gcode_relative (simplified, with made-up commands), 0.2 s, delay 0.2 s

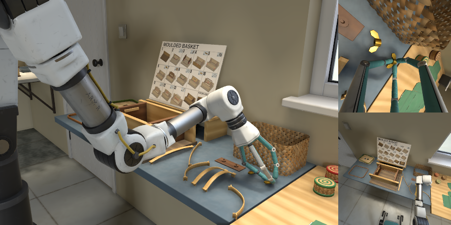R 655 -378 20, 30 -46 -84, 3 -87 49, 13, tips 0 -13 200, 11 6 200, -11 6 200. Base. Camera -170 -720 483, 69 66 -28, 69 -72 0

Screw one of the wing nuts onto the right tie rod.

G91 G1 X0.0 Y0.0 Z0.0 A1.0 B0.0 C0.0 S0.0
M100 (thumb) 0.0 6.8 -2.5
M100 (index) -7.7 -4.3 -3.6
M100 (middle) 7.5 -4.9 -3.5
